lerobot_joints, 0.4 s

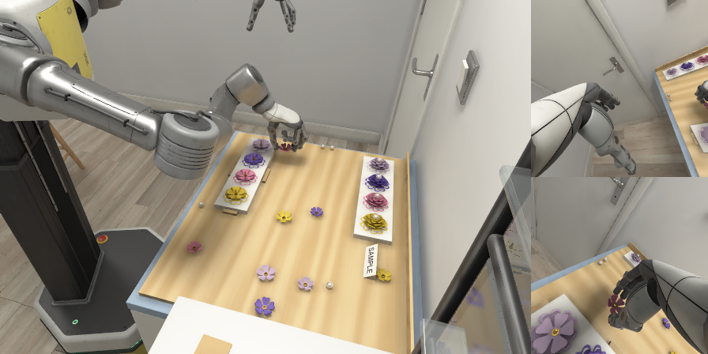R joints 66 39 -81 107 32 -80 95, 670 -60 79, 2 0 -100, 100 -8 2, 36, tips 14 23 134, 25 75 136, 6 75 135, -11 44 69. L joints 74 62 -53 123 63 -91 73, 642 190 336, 0 0 -100, -100 0 0, 104, tips 9 10 133, 25 -112 135, 6 -113 135, -11 -113 131. Torso joints 739. Base. Camera 524 -952 702, 8 77 -64, 100 -9 1
{"right_j1.pos": 66.4, "right_j2.pos": 38.6, "right_j3.pos": -80.9, "right_j4.pos": 106.9, "right_j5.pos": 32.2, "right_j6.pos": -79.9, "right_j7.pos": 94.6, "right_grip.pos": 35, "right_thumb_x.pos": 13.9, "right_thumb_y.pos": 22.6, "right_thumb_z.pos": 134.4, "right_index_x.pos": 25.5, "right_index_y.pos": 74.5, "right_index_z.pos": 135.5, "right_middle_x.pos": 6.3, "right_middle_y.pos": 74.7, "right_middle_z.pos": 135.5, "right_ring_x.pos": -10.8, "right_ring_y.pos": 43.6, "right_ring_z.pos": 68.8, "left_j1.pos": 74.2, "left_j2.pos": 62.2, "left_j3.pos": -53.2, "left_j4.pos": 122.8, "left_j5.pos": 62.8, "left_j6.pos": -90.6, "left_j7.pos": 73.0, "left_grip.pos": 100, "left_thumb_x.pos": 8.8, "left_thumb_y.pos": 9.9, "left_thumb_z.pos": 133.1, "left_index_x.pos": 24.9, "left_index_y.pos": -112.5, "left_index_z.pos": 134.8, "left_middle_x.pos": 6.5, "left_middle_y.pos": -112.5, "left_middle_z.pos": 135.3, "left_ring_x.pos": -11.4, "left_ring_y.pos": -113.3, "left_ring_z.pos": 131.3, "t1.pos": 739.0, "forward.pos": 0.0, "left.pos": 0.0, "turn_left.pos": 0.0}

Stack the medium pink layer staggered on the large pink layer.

{"right_j1.pos": 60.9, "right_j2.pos": 51.3, "right_j3.pos": -81.8, "right_j4.pos": 123.8, "right_j5.pos": 27.8, "right_j6.pos": -74.7, "right_j7.pos": 88.5, "right_grip.pos": 32, "right_thumb_x.pos": 13.8, "right_thumb_y.pos": 24.0, "right_thumb_z.pos": 134.2, "right_index_x.pos": 25.1, "right_index_y.pos": 73.7, "right_index_z.pos": 135.3, "right_middle_x.pos": 6.3, "right_middle_y.pos": 73.8, "right_middle_z.pos": 135.0, "right_ring_x.pos": -10.8, "right_ring_y.pos": 43.5, "right_ring_z.pos": 69.3, "left_j1.pos": 74.2, "left_j2.pos": 62.2, "left_j3.pos": -53.2, "left_j4.pos": 122.7, "left_j5.pos": 62.7, "left_j6.pos": -90.6, "left_j7.pos": 72.9, "left_grip.pos": 100, "left_thumb_x.pos": 8.8, "left_thumb_y.pos": 9.9, "left_thumb_z.pos": 133.1, "left_index_x.pos": 24.9, "left_index_y.pos": -112.5, "left_index_z.pos": 134.8, "left_middle_x.pos": 6.5, "left_middle_y.pos": -112.5, "left_middle_z.pos": 135.3, "left_ring_x.pos": -11.4, "left_ring_y.pos": -113.3, "left_ring_z.pos": 131.3, "t1.pos": 739.0, "forward.pos": 0.0, "left.pos": 0.1, "turn_left.pos": 0.0}
